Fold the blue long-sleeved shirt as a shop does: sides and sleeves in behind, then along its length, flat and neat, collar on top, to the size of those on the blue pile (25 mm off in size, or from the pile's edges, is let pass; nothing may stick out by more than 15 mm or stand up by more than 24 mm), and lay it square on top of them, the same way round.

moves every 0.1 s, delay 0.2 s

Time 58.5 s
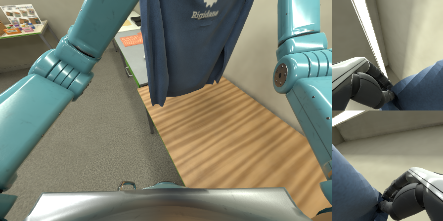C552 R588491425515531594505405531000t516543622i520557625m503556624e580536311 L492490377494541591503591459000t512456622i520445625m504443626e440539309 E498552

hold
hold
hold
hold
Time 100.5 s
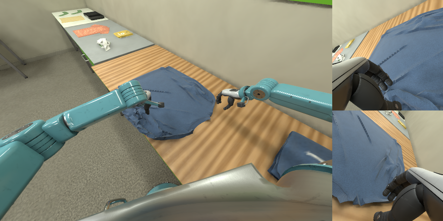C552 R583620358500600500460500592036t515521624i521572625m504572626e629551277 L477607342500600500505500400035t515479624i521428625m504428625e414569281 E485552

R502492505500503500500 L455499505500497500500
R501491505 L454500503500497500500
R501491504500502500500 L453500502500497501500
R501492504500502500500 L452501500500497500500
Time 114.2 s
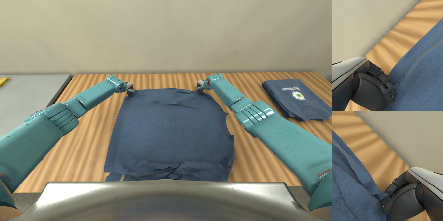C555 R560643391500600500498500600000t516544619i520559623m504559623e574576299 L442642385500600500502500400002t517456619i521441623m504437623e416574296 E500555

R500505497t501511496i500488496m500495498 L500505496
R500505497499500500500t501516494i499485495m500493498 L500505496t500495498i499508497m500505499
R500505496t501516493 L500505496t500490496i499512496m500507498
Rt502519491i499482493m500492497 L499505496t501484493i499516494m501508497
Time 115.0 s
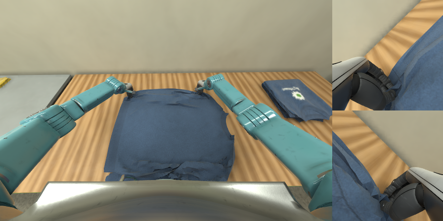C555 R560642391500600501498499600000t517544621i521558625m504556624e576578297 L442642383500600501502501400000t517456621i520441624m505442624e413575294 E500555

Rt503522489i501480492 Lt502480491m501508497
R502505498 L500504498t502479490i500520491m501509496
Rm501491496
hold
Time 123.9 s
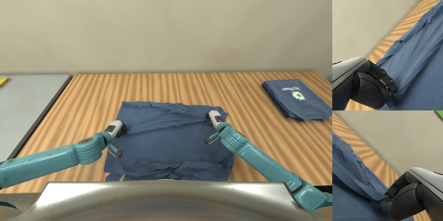C555 R561637332499593536498464593000t515544621i518558625m504556624e609595236 L445636313502598519489519402000t513454621i525449624m503444625e377574249 E500555

R500501500497500500500i502480492 L502505494495502500500t505478489
R500501500498500500500t502513494i502487495m501496498 L501503497t504487494i496509496m501506497
R500500499498500500500t500496501i502500499m501505500 Lt503506501i496494500m501496499
Rt499483503i501509500m500512501 L500500499t502519503i497485501m501489500
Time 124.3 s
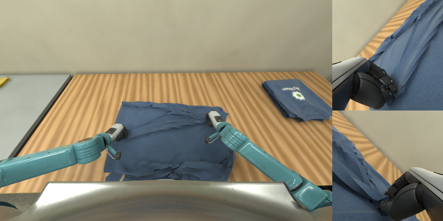C555 R561638331499595531498469595000t516544621i519558625m504556624e610594238 L446639309501600509485509402000t513454621i525449624m503444625e377573250 E500555

R500500500498500500500t498481503i501511501m500512501 Lt503522503i498484501m500488500
R500500500t499485502 Lt501517502i499488501
R500500500498500500500t500494500i500503500m500502500 Lt500506501i500495501m500497501
Rt500499500 L500501499i500499500
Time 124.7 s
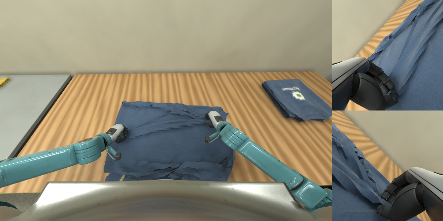C555 R561638331499596529498471596020t515530624i521565625m504566625e610594239 L446639308501600509485509402019t515469624i521436625m504434625e377573250 E500555

R500499500498500500500t500499500i500501500m500501500 L500499499t499500500
R500495499497500500500i500501500m500501500 L499494500499500500500t500501500
R500490498497500500500 L498486501497500501500
R500484498496500500500 L497478501495500501500
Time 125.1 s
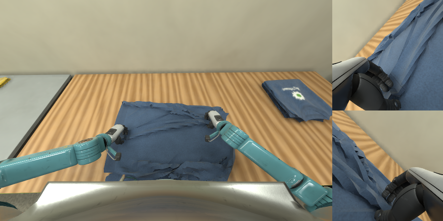C555 R561638331499596527498473596029t515525624i521569625m504569625e611594240 L446639308501600509485509402029t515475625i521431625m504431626e377573250 E500555

R500479498494500500500 L496472501494500501500
R500477498493500500500 L494473501
R500478499493500499500 L493477503497499500500e493482505
R501478501494500499500 L492480507498498500500
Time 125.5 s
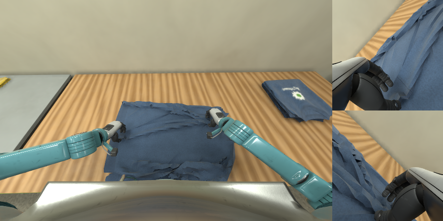C555 R561632330499598520498480598031t515524624i521569625m504570625e613591243 L445631308500600502485502401030t515476625i521431625m504431626e375569252 E500555

R503478503495500500500 L491481512499498500500
R505479505496500500500 L489482517500498500500
R506480506496500500500 L488483521500498500500
R508480508495500500500 L487485525500498500500
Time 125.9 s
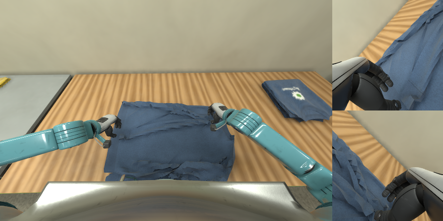C555 R561623330500599512498488599031t515524624i521569625m504570625e614589249 L441622311500600500487500401030t515476625i521431625m504431626e373562253 E500555

R511480509495500500500 L486486530500497500500
R512481511496500500500e506487515 L484489534500497500500
R513482512496500500500 L484492535500498500500
R511486511497500500500 L487494530501498500500
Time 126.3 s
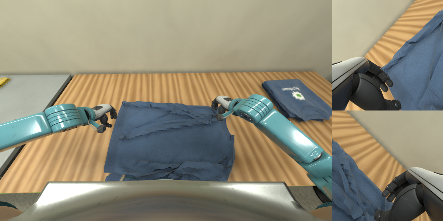C555 R565614332500600505498495600031t515524624i521569625m504570625e616585255 L436615321500600500490500400030t515476625i521431625m504431626e372559256 E500555

R508490508498500500500 L490497522
R504494504 L495499511
hold
L500500500
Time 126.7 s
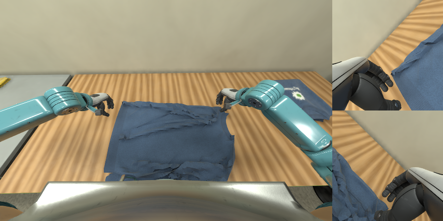C555 R569608336500600501498499600031t515524624i521569625m504570625e618581260 L430613333500600500493500400030t515476625i521431625m504431626e374559260 E500555

hold
hold
R493501502 L501500504
R486501504 L502501508
R477501507 L503502513500499500500
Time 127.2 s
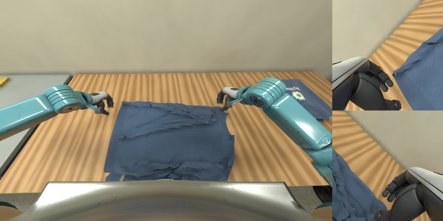C555 R570607337500600501498499600031t515524624i521569625m504570625e618581260 L430613335500600500493500400030t515476625i521431625m504431626e374560260 E500555

R470502509 L505503517500498500500
R465503510 L505504520500498500500
R463505511 L506505520500498500500
R463506511500500500500 L506507520
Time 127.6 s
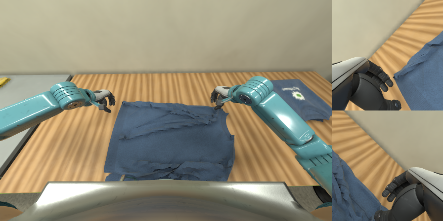C555 R561608340500600501498499600031t515524624i521569625m504570625e611585267 L431613340500600500494500400030t515476625i521431625m504431626e377563264 E500555

R464508511 L505508519500498500500
R465509511 L505508518
R466510512500500500500 L505509517500498500500
R468510512 L505510516e511505512
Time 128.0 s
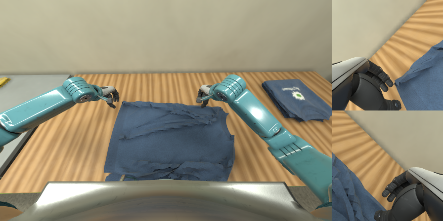C555 R543611345500600500498500600031t515524624i521569625m504570625e595590277 L434617349500600499497499400030t515476625i521431625m504431626e383568272 E500555

R469511511 L504510516501498500500e510504511
R469512511500501500500 L504510515
R470513511 L504511514500498500500
R471514511 L504512513
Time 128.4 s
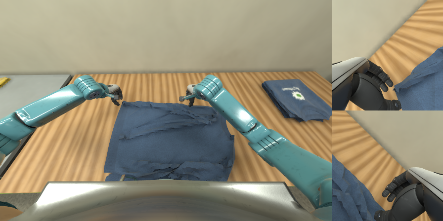C555 R531615349500600500498500600031t515524624i521569625m504570625e586591281 L436620355500600499499499400030t515476625i521431625m504431626e387570276 E500555

R472515511 L504512512501499500500
R474518511e479499507 L503514511501499500500
R475521511 L503516510
R478523511 L503516509
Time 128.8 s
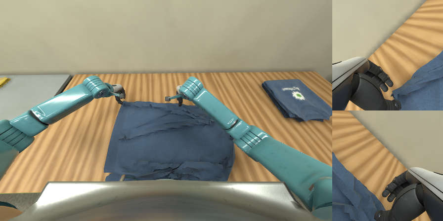C555 R519621354500600499499501600031t515524624i521569625m504570625e574592285 L437625361500600500501500400030t515476625i521431625m504431626e391572279 E500555

R481524509 L502515507
R486520507 L502512504
R490514504 L501509503
R495507502
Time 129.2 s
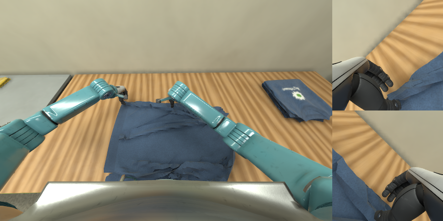C555 R509632359501600499499501600031t515524624i521569625m504570625e564591287 L438632365500600500502500400030t515476625i521431625m504431626e396576281 E500555

hold
hold
hold
R499502500 L500503500
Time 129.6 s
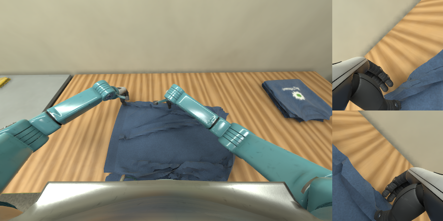C555 R507634360500600500499500600031t515524624i521569625m504570625e562591287 L439634365500600500502500400030t515476625i521431625m504431626e397576282 E500555

R497505499 L500507499
R495508498 L500509499
R495509498 L500509498
R495509498 L500509498
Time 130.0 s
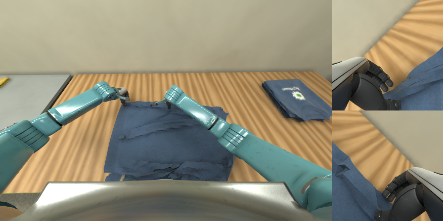C555 R506636359500600500499500600031t515524624i521569625m504570625e562592287 L439636365500600500502500400030t515476625i521431625m504431626e397577281 E500555

R495508497 L499509499500500501500
R495507497500499501500 L499508499
R496506498 L500507499
R498504499 L501505499
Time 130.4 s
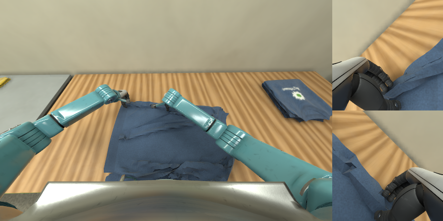C555 R504639358500600500499500600031t515524624i521569625m504570625e560593286 L438639365499600500502500400030t515476625i521431625m504431626e398578281 E500555

hold
hold
Rt500503500i500498500m500497500 Lt500497500i500502501m500502500
Rt500504500m500499500 Lt500496499i500501500m500502499
Rt501513497i500492498m500496498 Lt501488497i500506498m500505498
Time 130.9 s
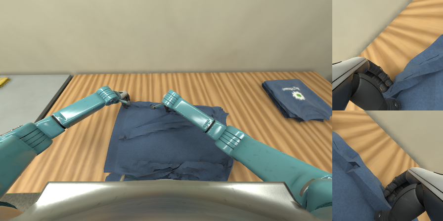C555 R503641358499600500498500600030t515524624i521569625m504569625e559593285 L439641364499600500502500400030t515476625i521431625m504431626e398579280 E500555

Rt500502500i500499500m500499500 Lt500499500i500501500m500501500
Rt501507498i500495499m500496499
Rt501511497i499492498m500495499
Rt501510497i499493498
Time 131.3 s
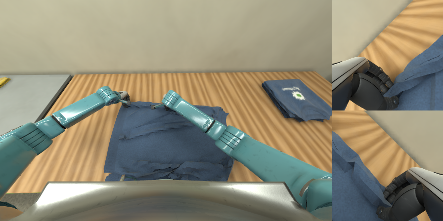C555 R503641358499600500498500600019t515532623i521565625m504566625e559593285 L439641364499600500502500400020t515470624i521434625m504434625e398579280 E500555

Rt500503500i500498500m500498500
Rt500501500i500499500m500499500 Lt500498500i500504500m500503500
Rt500504499i500496499m500498500 Lt500496499i500503499m500502499
Rt500504499i500496499m500497500 Lt501488497i500508498m500504499
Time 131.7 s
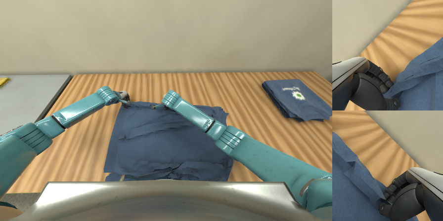C555 R503641358499600500498500600007t516539622i521560624m504562624e559593285 L439641364499600500502500400024t515473624i521433626m504434625e398579280 E500555

Rt500501500i500498500m500498500 Lt500499500i500502500m500501500
Rt500498501i500500501 Lt500495499i500505499m500502500
Rt500497501m500500501 Lt501490497i499508498m500504499
Rt500499501i500499500 Lt502485495i499511496m500506498
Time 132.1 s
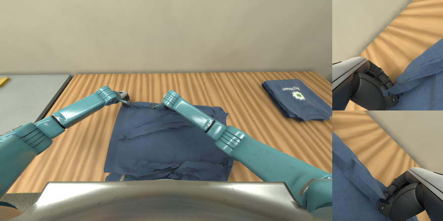C555 R503641358499600500498500600006t516539622i521559624m504560624e559593285 L439641364499600500502500400013t515466623i521439625m504437625e398579280 E500555

Rt500506498i500495498m500497499 Lt502480492i499513495m500508497
Rt501513496i500491497m500495498 Lt502481491i500514494m500507497
Rt502521491i499485494m500492497 Lt503479490i500515493m500507497
Rt503524489i499483493m500492496 Lt503478490i499517493m501507498
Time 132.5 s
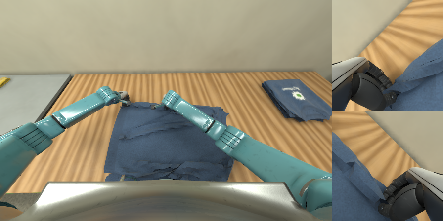C555 R503641358499600500498500600004t516539622i521558624m504559624e559593285 L439641364499600500502500400001t516459621i520444624m504443623e398579280 E500555

Rm501492497
Rt503524488i500482492m501491496 Lt502477489i498518492m500507497
Rt503524488 Li499519492m500508497
Rt503525488i499481492 Lt502476489
hold
